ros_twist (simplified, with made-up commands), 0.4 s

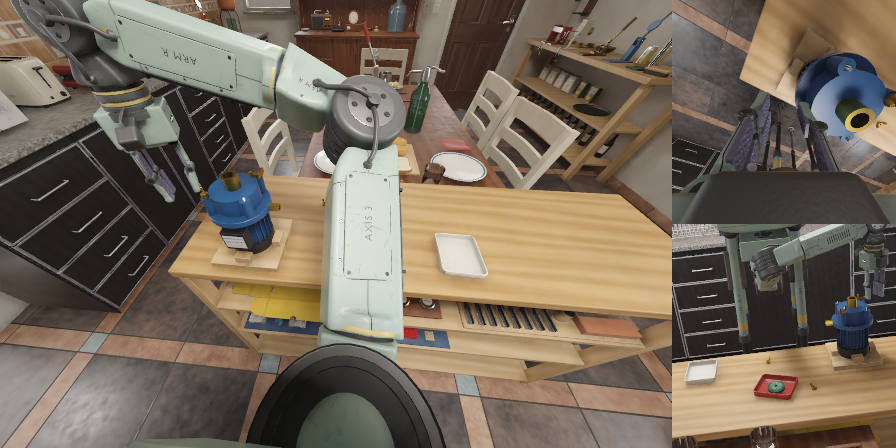R 564 342 220, -1 -1 -100, 47 -88 0, 36. Base. Head 5 47. Camera 235 7 489, 68 6 -73, 9 -100 0

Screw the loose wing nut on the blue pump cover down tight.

twist: {linear: {x: 0.042, y: -0.057, z: 0.000}, angular: {x: 0.00, y: 0.00, z: 0.00}}
gripper: {position: 0.036}
cmd_vel: {linear: {x: 0.000, y: 0.000}, angular: {z: 0.000}}
head: {pan: 0.00, tilt: 0.00}
